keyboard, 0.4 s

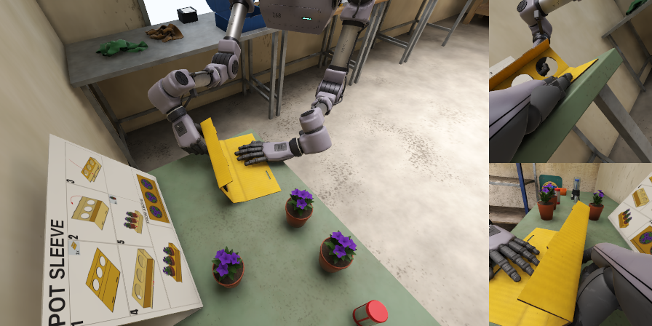R -145 550 552, 46 88 14, 21 5 -98, 47, tips 15 4 124, 24 89 125, 5 43 74, -11 40 66, -27 37 59. L 37 639 551, -43 90 1, 90 43 -4, 30, tips 57 -103 74, 30 -143 96, 5 -154 101, -20 -145 97, -44 -122 85. Base. Camera 1445, -3 75 66, 100 4 0

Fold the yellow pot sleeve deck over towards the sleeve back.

R> d11 r10 w4 k1 j2 x1 L> x16 thumb -2 0 0 index 0 1 1 middle 0 2 1
